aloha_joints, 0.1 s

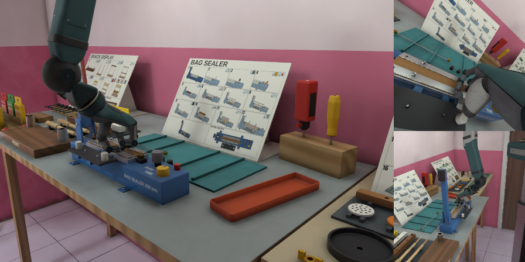R joints 56 83 114 -56 11, 300 -317 869, 12 3 -99, 42 -91 3, 0, tips 14 37 106, 23 55 108, 7 45 70. Torso joints 936. Base. Camera -499 -458 1138, 96 -5 -26, -6 -100 -1
[0.977, 1.456, 1.982, -0.977, 0.197, 0.00, 0.014, 0.037, 0.106, 0.023, 0.055, 0.108, 0.007, 0.045, 0.070, 0.936, 0.000, 0.000, 0.000]

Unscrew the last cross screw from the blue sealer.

[0.977, 1.459, 1.979, -0.976, 0.196, 0.00, 0.011, 0.039, 0.106, 0.025, 0.053, 0.108, 0.007, 0.045, 0.070, 0.936, 0.000, 0.000, 0.000]
